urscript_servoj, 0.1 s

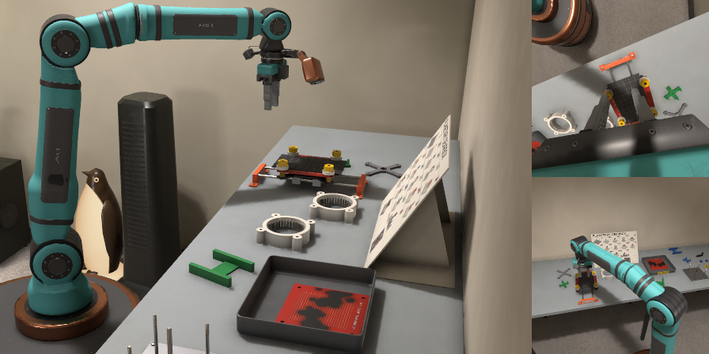R joints -4 3 89 0 88 41, 684 41 233, 0 0 -100, 61 79 0, 40. Base. Camera 226 -1702 687, 23 91 -35, 97 -24 2
servoj([-0.0659, 0.0447, 1.5586, 0.0009, 1.5353, 0.7196])
rq_move(162)
set_base([0.000, 0.000, 0.0000])

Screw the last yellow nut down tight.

halt
